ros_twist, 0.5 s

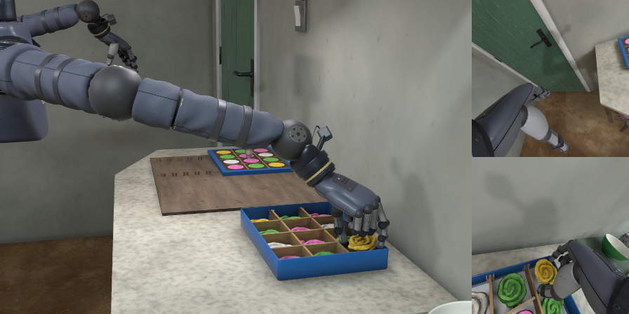R 660 -633 49, 20 5 -98, 63 -77 9, 35, tips 15 12 125, 15 79 126, 6 45 63, -10 42 56, -22 42 51. L 380 479 265, 0 0 -100, -88 -48 0, 96, tips 15 12 123, 21 -106 124, 4 -106 125, -13 -107 122, -28 -104 102. Base. Camera 148 -1454 436, 31 92 -24, 95 -32 0

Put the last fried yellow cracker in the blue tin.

right_twist: {linear: {x: 0.000, y: 0.000, z: 0.000}, angular: {x: 0.00, y: 0.00, z: 0.00}}
right_gripper: {position: 0.043}
right_thumb: {thumb_x: 0.000, thumb_y: -0.006, thumb_z: 0.000}
right_index: {index_x: 0.000, index_y: 0.010, index_z: 0.000}
right_middle: {middle_x: 0.000, middle_y: -0.001, middle_z: 0.017}
right_ring: {ring_x: 0.001, ring_y: -0.003, ring_z: 0.015}
right_little: {little_x: -0.001, little_y: -0.002, little_z: 0.011}
left_twist: {linear: {x: 0.000, y: 0.000, z: 0.000}, angular: {x: 0.00, y: 0.00, z: 0.00}}
left_gripper: {position: 0.096}
left_thumb: {thumb_x: 0.000, thumb_y: 0.000, thumb_z: 0.000}
left_index: {index_x: 0.000, index_y: 0.000, index_z: 0.000}
left_middle: {middle_x: 0.000, middle_y: 0.000, middle_z: 0.000}
left_ring: {ring_x: 0.000, ring_y: 0.000, ring_z: 0.000}
left_little: {little_x: 0.000, little_y: 0.000, little_z: 0.000}
cmd_vel: {linear: {x: 0.000, y: 0.000}, angular: {z: 0.000}}
